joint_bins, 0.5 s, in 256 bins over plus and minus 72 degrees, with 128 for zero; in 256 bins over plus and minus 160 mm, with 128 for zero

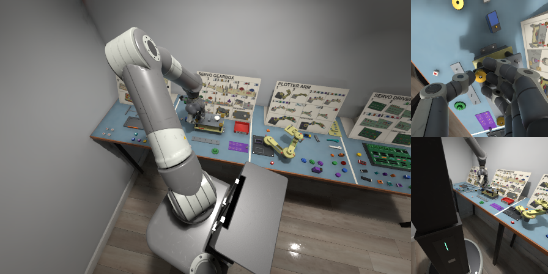R joints 32 42 -37 109 25 46 -2, 310 -463 116, -1 -3 -100, -17 -98 3, 19, tips 0 -20 175, 30 14 176, 0 23 179, -30 15 177. Torso joints 866. Base. Head -64 56. Camera -29 93 873, 25 -50 -83, -90 -44 0

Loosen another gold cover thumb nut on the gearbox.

153 120 158 128 104 119 44 7 128 128 128 128 128 128 128 128 128 128 128 128 128 128 128 128 128 128
